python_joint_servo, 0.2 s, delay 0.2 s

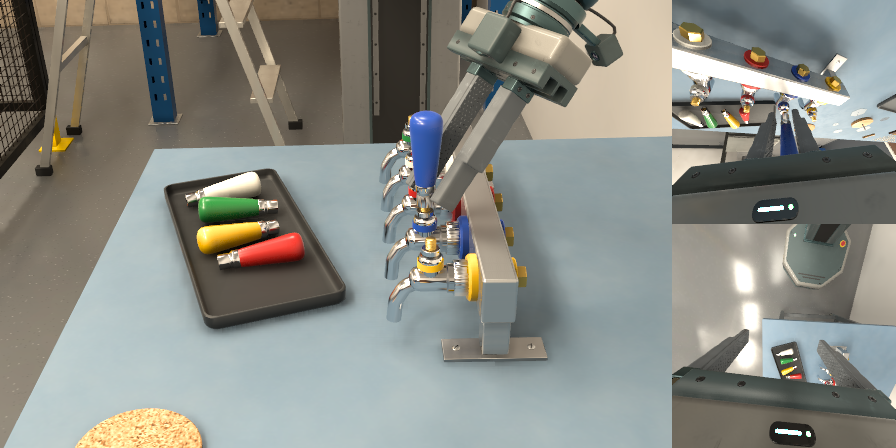R joints 118 45 -90 118 -63 98 -106, 478 -211 360, 0 0 -100, 0 100 0, 128. L joints 68 21 -57 65 74 -65 -22, 848 73 113, 37 -51 -78, 81 58 1, 30. Torso joints 737. Camera 1564 73 471, -87 -11 -48, -11 99 -4
right.servo_j([2.068, 0.793, -1.570, 2.053, -1.096, 1.716, -1.845])
right.gripper.move(0.128)
left.servo_j([1.184, 0.370, -0.993, 1.131, 1.283, -1.130, -0.378])
left.gripper.move(0.030)
torso.move(0.737)

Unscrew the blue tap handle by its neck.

right.servo_j([2.070, 0.794, -1.569, 2.056, -1.094, 1.716, -1.842])
left.servo_j([1.254, 0.272, -0.938, 0.780, 1.528, -1.278, -0.972])
left.gripper.move(0.012)
